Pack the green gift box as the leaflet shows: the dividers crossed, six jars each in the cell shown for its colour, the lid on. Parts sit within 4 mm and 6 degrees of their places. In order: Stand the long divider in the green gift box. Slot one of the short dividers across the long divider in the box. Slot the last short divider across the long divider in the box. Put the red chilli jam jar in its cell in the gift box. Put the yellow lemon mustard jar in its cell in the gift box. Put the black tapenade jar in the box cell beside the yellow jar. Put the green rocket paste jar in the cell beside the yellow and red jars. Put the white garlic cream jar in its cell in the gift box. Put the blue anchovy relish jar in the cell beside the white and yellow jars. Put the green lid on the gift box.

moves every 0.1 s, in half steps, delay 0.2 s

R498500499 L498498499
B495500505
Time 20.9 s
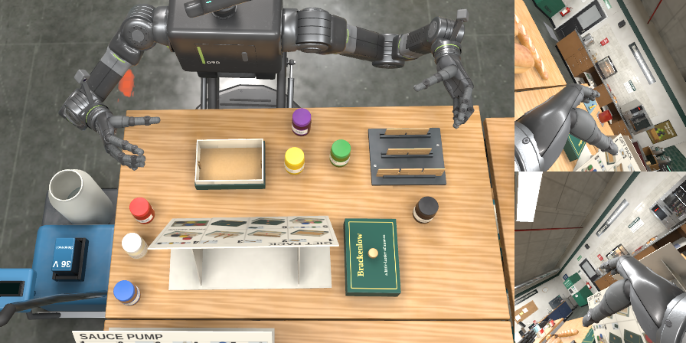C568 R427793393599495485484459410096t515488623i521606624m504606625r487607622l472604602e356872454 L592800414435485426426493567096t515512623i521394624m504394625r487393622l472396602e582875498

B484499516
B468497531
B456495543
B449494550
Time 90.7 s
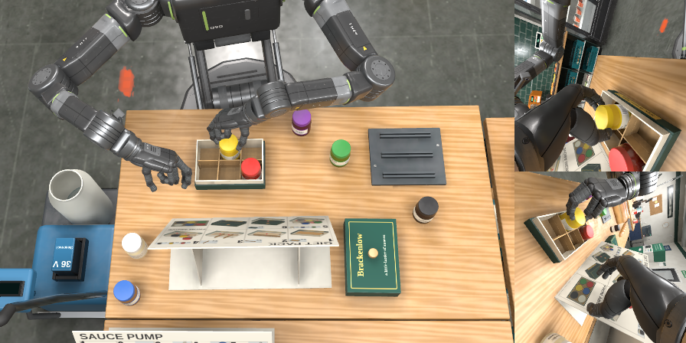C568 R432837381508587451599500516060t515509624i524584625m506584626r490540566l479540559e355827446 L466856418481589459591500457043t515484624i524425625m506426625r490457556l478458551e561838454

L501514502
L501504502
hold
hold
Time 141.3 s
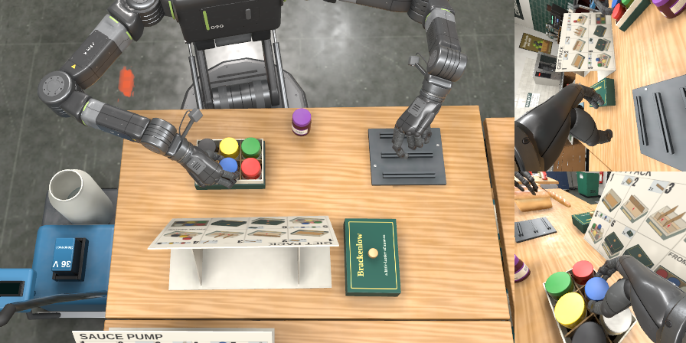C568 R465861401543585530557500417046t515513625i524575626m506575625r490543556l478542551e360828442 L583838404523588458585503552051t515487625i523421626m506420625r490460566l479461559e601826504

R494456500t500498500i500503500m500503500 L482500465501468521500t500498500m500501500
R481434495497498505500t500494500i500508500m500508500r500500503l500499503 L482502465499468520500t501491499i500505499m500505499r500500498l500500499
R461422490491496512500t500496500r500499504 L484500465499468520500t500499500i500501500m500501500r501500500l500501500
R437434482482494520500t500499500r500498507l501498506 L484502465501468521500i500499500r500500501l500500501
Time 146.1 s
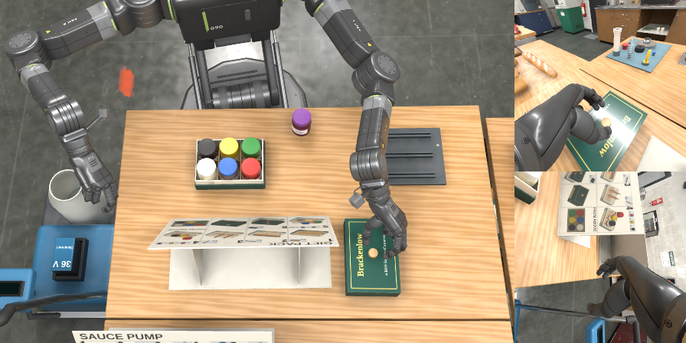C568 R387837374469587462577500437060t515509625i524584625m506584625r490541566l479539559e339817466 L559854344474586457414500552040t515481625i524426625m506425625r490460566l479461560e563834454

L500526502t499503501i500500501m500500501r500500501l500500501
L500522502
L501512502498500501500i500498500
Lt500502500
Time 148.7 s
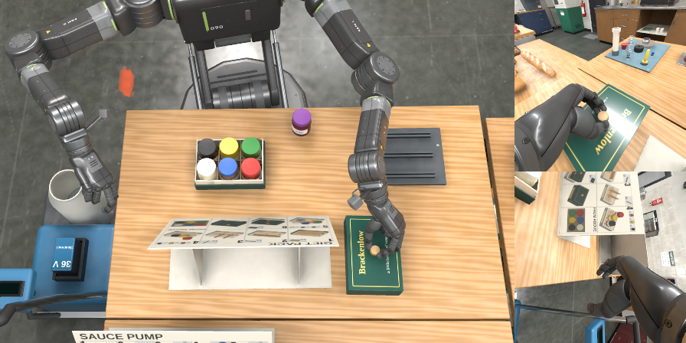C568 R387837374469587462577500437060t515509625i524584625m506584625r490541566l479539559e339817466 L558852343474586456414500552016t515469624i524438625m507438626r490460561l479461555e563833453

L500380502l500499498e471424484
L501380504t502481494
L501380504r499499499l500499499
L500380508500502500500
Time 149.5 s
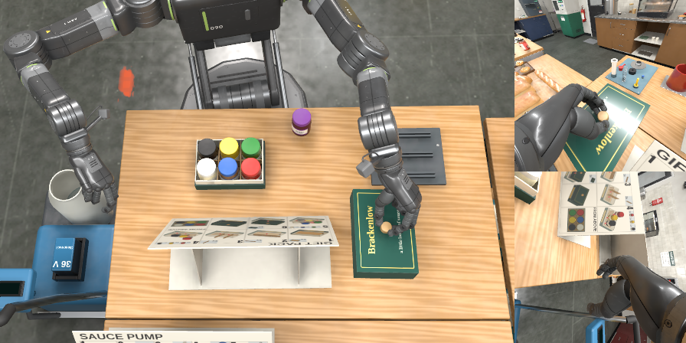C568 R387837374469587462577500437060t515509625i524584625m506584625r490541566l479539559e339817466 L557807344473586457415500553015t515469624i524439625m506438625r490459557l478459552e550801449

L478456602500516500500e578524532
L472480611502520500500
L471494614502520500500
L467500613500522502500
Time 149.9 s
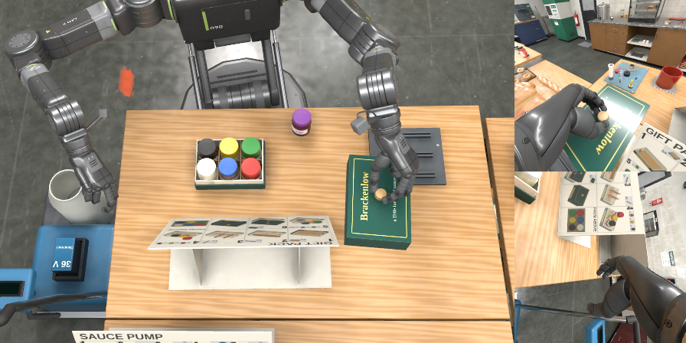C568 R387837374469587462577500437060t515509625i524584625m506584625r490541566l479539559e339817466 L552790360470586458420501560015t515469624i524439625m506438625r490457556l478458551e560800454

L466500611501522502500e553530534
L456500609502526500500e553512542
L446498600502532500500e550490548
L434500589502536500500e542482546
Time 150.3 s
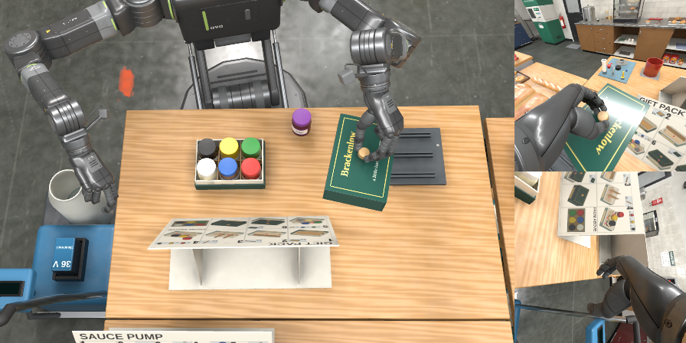C568 R387837374469587462577500437060t515509625i524584625m506584625r490541566l479539559e339817466 L545789382464586463429501571015t515469624i524439625m506438625r490457556l478458551e574808461

L428500575502540500500e522488526
L422502557502542500500e500500500
L417500541501542502500e489504487
L416500528501542502500
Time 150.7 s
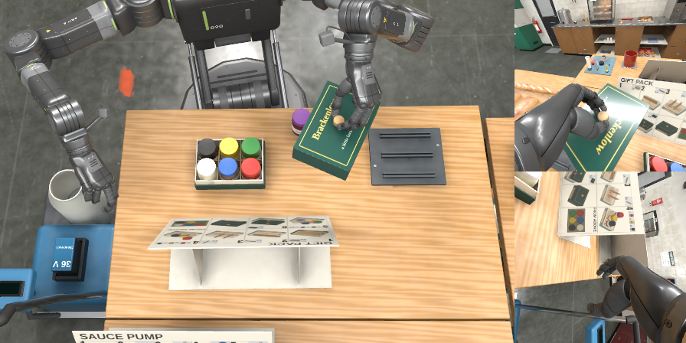C568 R387837374469587462577500437060t515509625i524584625m506584625r490541566l479539559e340817466 L532789401457586473448501585015t515469624i524439625m506438625r490457556l478458551e581806470

L417496520500542500500
L416498514500540500500
L415498509501540502500
L416498506501540502500
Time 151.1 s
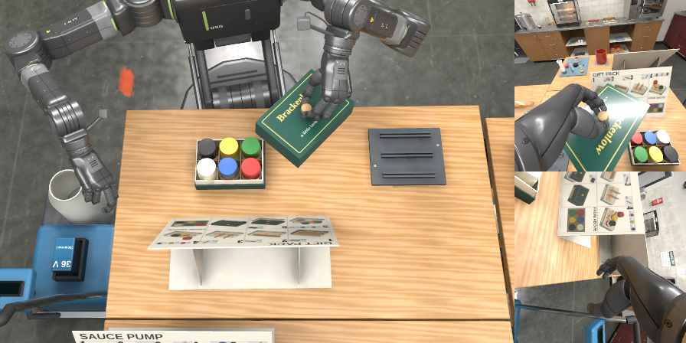C568 R387837374469587462577500437060t515509625i524584625m506584625r490541566l479539559e340817466 L514789407451586487475500597015t515469624i524439625m506438625r490457556l478458551e578806466

L417498502500540500500
L417502504500540500500
L417506504500540502500
L417514504500540502500
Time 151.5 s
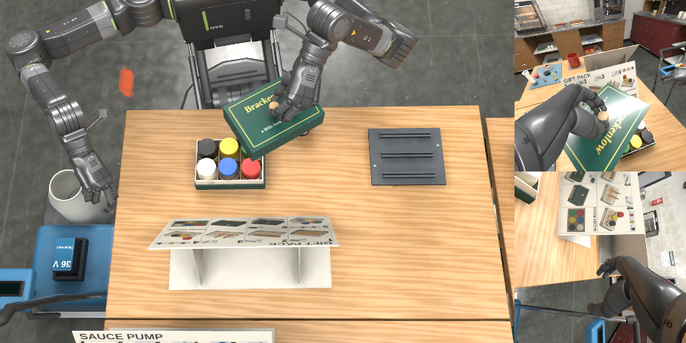C568 R387837374469587462577500437060t515509625i524584625m506584625r490541566l479539559e340817466 L499789408449586500500499600015t515469624i524439625m506438625r490457556l478458551e569806458

L417526504500540502500
L419546502500538500500
L427568502500536500500
L446588503500528502500
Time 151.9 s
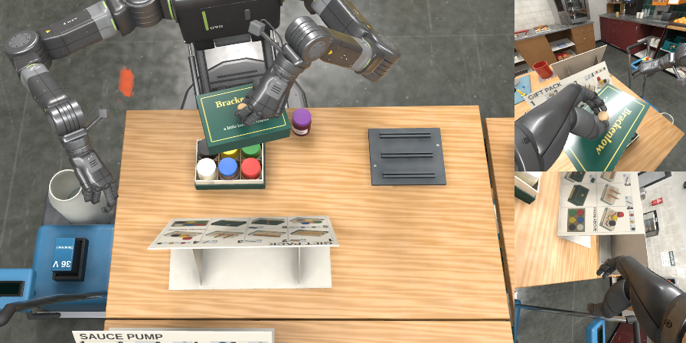C568 R387837374469587462577500437060t515509625i524584625m506584625r490541566l479539559e340817466 L479792409451586517532499595015t515469624i524439625m506438625r490457556l478458551e558809451

L470602505500514502500t501481494
L491610504498506501500
L499610504
L501600502500500500500
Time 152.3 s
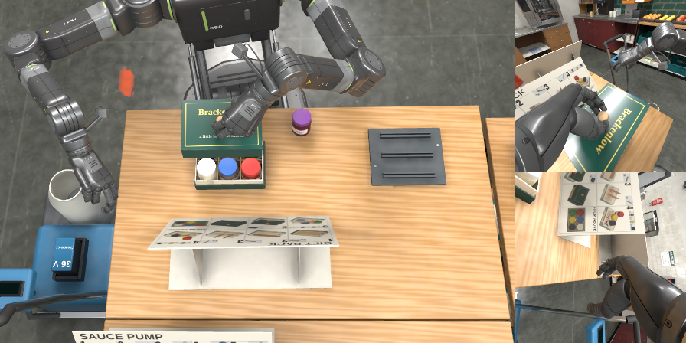C568 R387837374469587462577500437060t515509625i524584625m506584625r490541566l479539559e340817466 L467810409455586526550499587015t515469624i524439625m506438625r490457556l478458551e552821447

L501582502
L501564502
L501550502
L503532503
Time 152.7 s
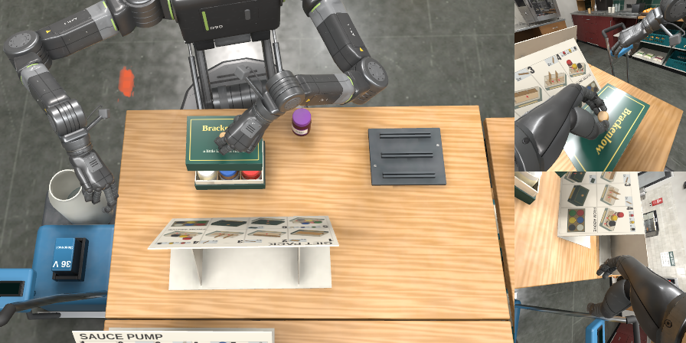C568 R387837374469587462578500437060t515509625i524584625m506584625r490541566l479539559e340817466 L467831409455586526550500586015t515469624i524439625m506438625r490457556l478458551e556836450

L503514503
hold
hold
hold
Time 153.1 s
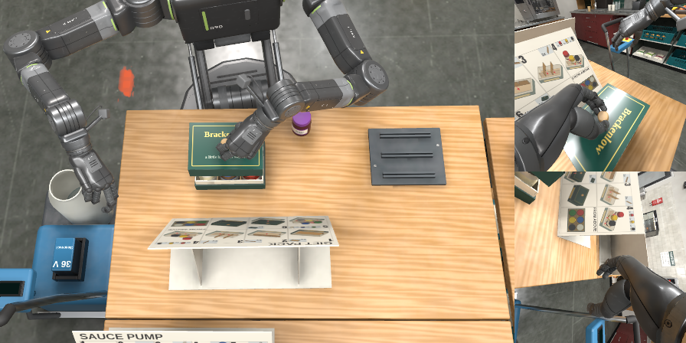C568 R387837374469587462577500437060t515509625i524584625m506584625r490541566l479539559e340817466 L467839409455586526550500586015t515469624i524439625m506438625r490457556l478458551e557841452

L500504502497500497500
L500512502496502493500
L500518502496502493500
L501520502495502495500
L501522502
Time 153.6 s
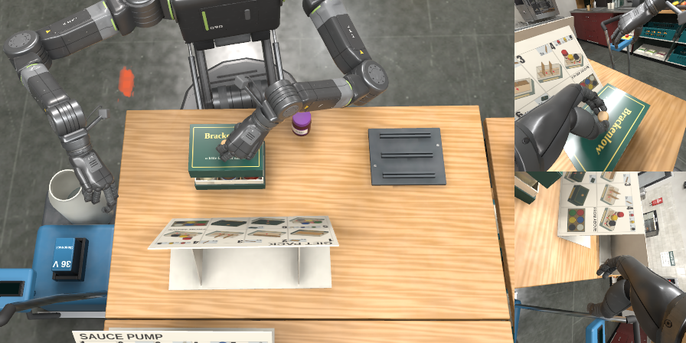C568 R387837374469587462577500437060t515509625i524584625m506584625r490541566l479539559e340817466 L466841409459588525551500586015t515469624i524439625m506438625r490457556l478458551e557841452

L501524502
L501520502
L501516502
L503512503
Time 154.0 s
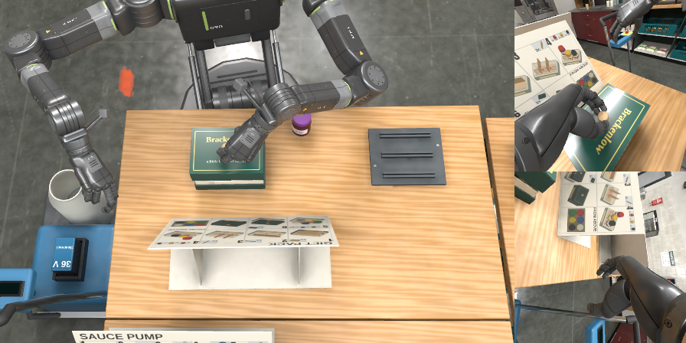C568 R387837374469587462577500437060t515509625i524584625m506584625r490541566l479539559e340817466 L466846409460589524551500586015t515469624i524439625m506438625r490457556l478458551e557843453

L504512501
L502514500
L501516502
L501516502
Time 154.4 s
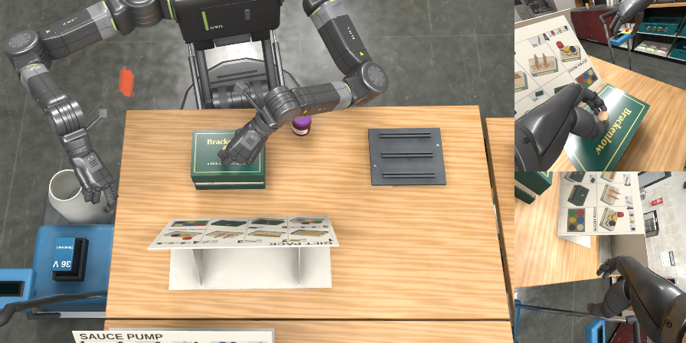C568 R387837374469587462577500437060t515509625i524584625m506584625r490541566l479539559e340817466 L467849409460589524551500586015t515469624i524439625m506438625r490457556l478458551e558845454

L501514502
L501510502
L501508502
hold
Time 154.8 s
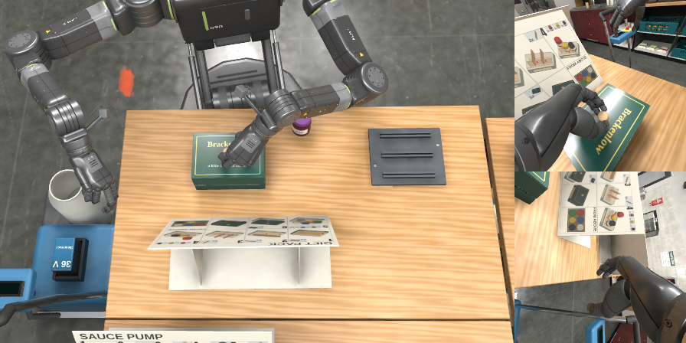C568 R387837374469587462577500437060t515509625i524584625m506584625r490541566l479539559e340817466 L466852409460589524551500586015t515469624i524439625m506438625r490457556l478458551e558847455

L501500502
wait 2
Lt500490497i499504499m500505498
L501498502t499500500i500501500m500501500
L501496502t500501500i500499500m500499500
L501492502t500501500i500498500m500498500
L501478502t500501500i500498500m500498500
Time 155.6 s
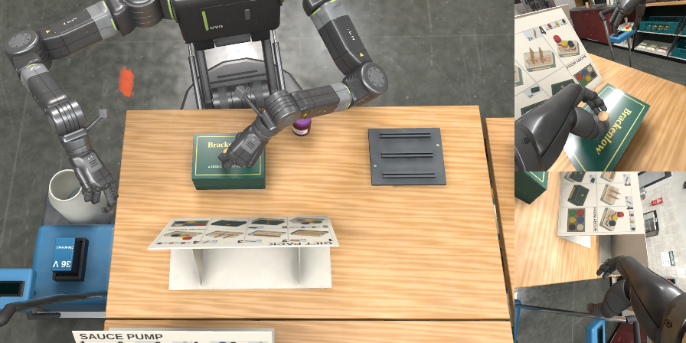C568 R387837374469587462577500437060t515509625i524584625m506584625r490541566l479539559e340817466 L467853409460589524551500586018t515470625i524438625m506437625r490457556l478458551e558848455

L506464501499500498500t500502500i500497500m500497500
L527456499492504492500t500508500i500492500m500492500r500502503l501502502
L553460495485508484500t500513500i500486500m500487500r500503504l501502503
L574468492481510479500t500516500i500483500m500484500r500500505l500502506
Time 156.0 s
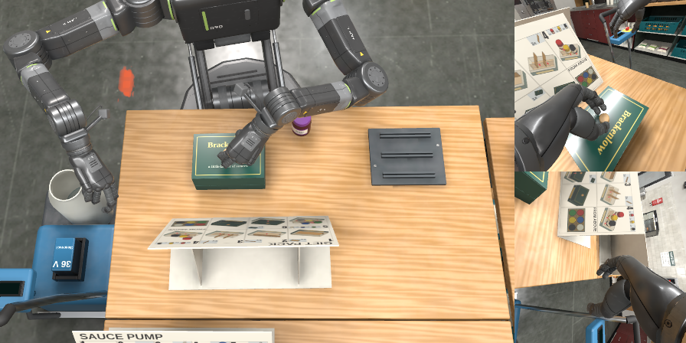C568 R387837374469587462577500437060t515509625i524584625m506584625r490541566l479539559e340817466 L467849409461589523552500586023t515472625i524435625m506434625r490457556l478458551e558846454

L585480491477512476500t500512500m500488500r500501504
L587486491477512476500r500500502l500500502
L587486491476512473500r500500502l501500502
L585486491476512473500r500500502
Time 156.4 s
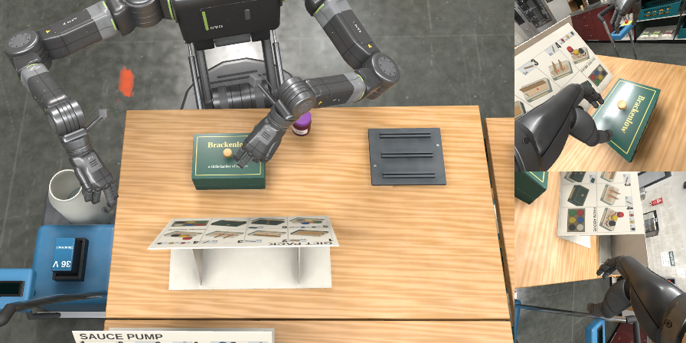C568 R387837374469587462577500437060t515509625i524584625m506584625r490541566l479539559e340817466 L483844407477597512558503581057t515489625i524417625m506417625r490459562l478461557e565839456

L587486489476512473500r500500502
L587486491476512473500r500500502l500500502
L589486492476512473500r500500502
L587488491478512474500
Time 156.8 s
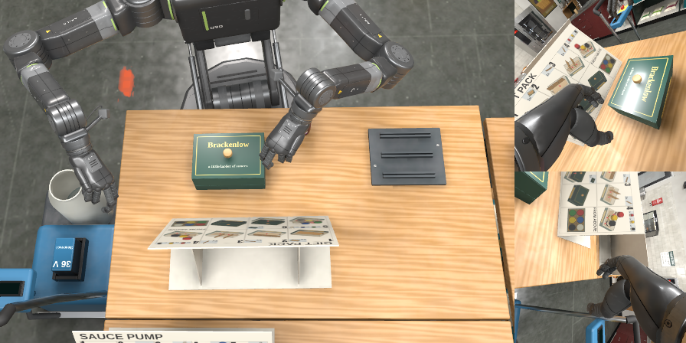C568 R387837374469587462577500437060t515509625i524584625m506584625r490541566l479539559e340817466 L501842404496600497566505575059t515490625i524416625m506416625r490459564l479461558e573835461

L587488491476512473500e542484539
L587488491476512473500
L587488491476512473500
L581490491479512476500
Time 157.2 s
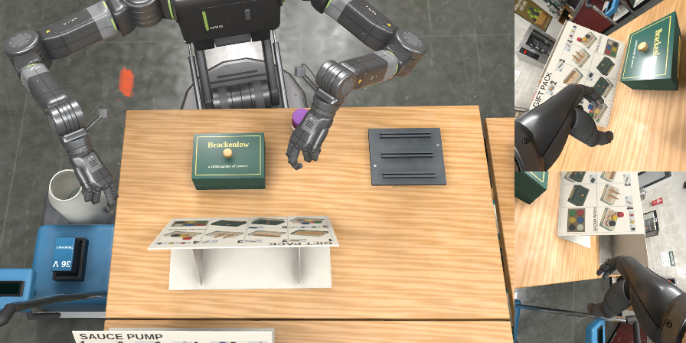C568 R387837374469587462577500437060t515509625i524584625m506584625r490541566l479539559e340817466 L520839401515597479573504568059t515491625i524416625m506416625r490459566l478461560e582832469

L572492493481510479500
L557494496484508483500
L537494499490504489500
L518496501495502495500
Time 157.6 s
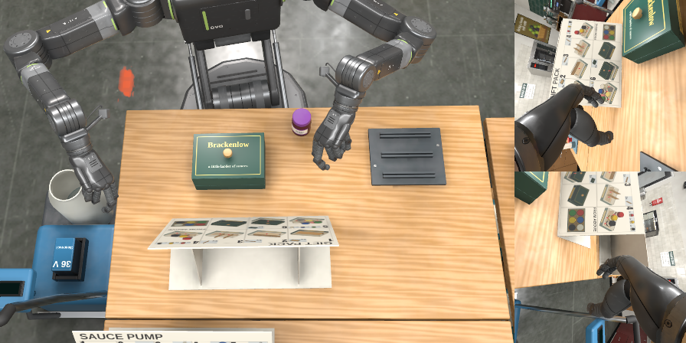C568 R387837374469587462577500437060t515509625i524584625m506584625r490541566l479539559e340817466 L536837399528589464578500562059t515491625i524416625m506416625r490459566l478461560e589831478

hold
hold
hold
hold
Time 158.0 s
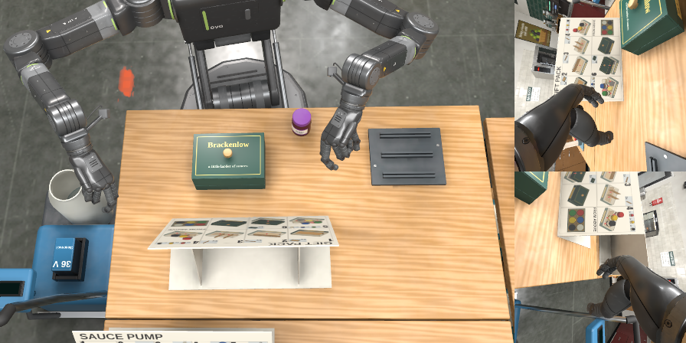C568 R387837374469587462577500437060t515509625i524584625m506584625r490541566l479539559e340817466 L540837398531587461579500561059t515491625i524416625m506416625r490459566l478461560e591831481

hold
L500498502
hold
hold
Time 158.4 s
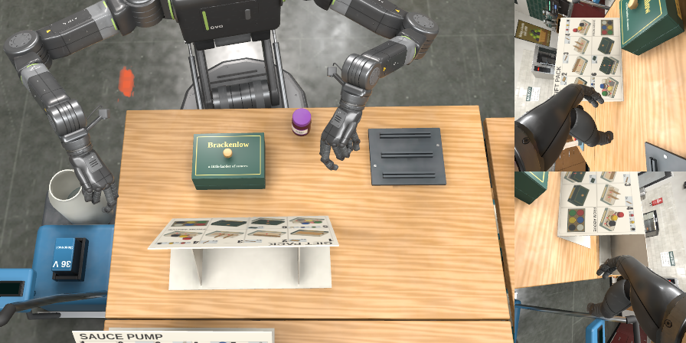C568 R387837374469587462577500437060t515509625i524584625m506584625r490541566l479539559e340817466 L540837398531587461579500561059t515491625i524416625m506416625r490459566l478461560e591831481

hold
hold
hold
hold
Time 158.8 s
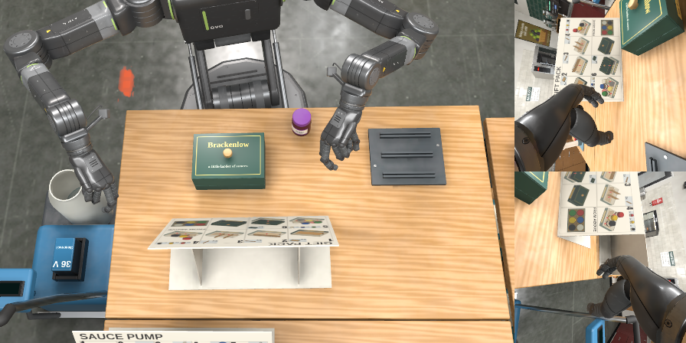C568 R387837374469587462577500437060t515509625i524584625m506584625r490541566l479539559e340817466 L540837398531587461579500561059t515491625i524416625m506416625r490459566l478461560e591831481

done
